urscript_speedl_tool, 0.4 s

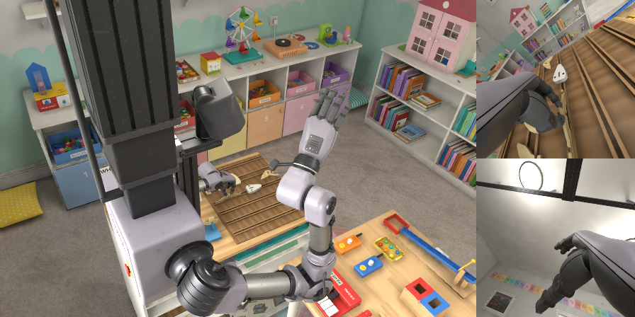R 232 533 831, 51 -4 86, -1 -100 -4, 96, tips 15 -12 123, 26 105 124, 5 106 125, -16 106 122, -40 102 103. L -21 1335 1356, 3 100 2, -72 4 -69, 6, tips 15 -31 124, 22 -59 126, 5 -44 74, -11 -40 66, -27 -37 60. Base. Camera 1388, 1 64 77, 100 -2 0

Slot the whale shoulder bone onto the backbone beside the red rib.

speedl(in_tool([0.000, 0.000, 0.000, 0.00, 0.00, 0.00]), a=5) # right
rq_move(0) # right
set_thumb([0.000, 0.000, 0.000]) # right
set_index([0.000, 0.000, 0.000]) # right
set_middle([0.000, 0.000, 0.000]) # right
set_ring([0.000, 0.000, 0.000]) # right
set_little([0.000, 0.000, 0.000]) # right
speedl(in_tool([0.000, 0.000, 0.000, 0.00, 0.00, 0.00]), a=5) # left
rq_move(254) # left
set_thumb([0.001, -0.012, -0.003]) # left
set_index([-0.004, 0.015, -0.004]) # left
set_middle([0.000, 0.000, 0.000]) # left
set_ring([0.000, 0.000, -0.003]) # left
set_little([0.000, 0.000, -0.003]) # left
set_base([0.000, 0.000, 0.000])
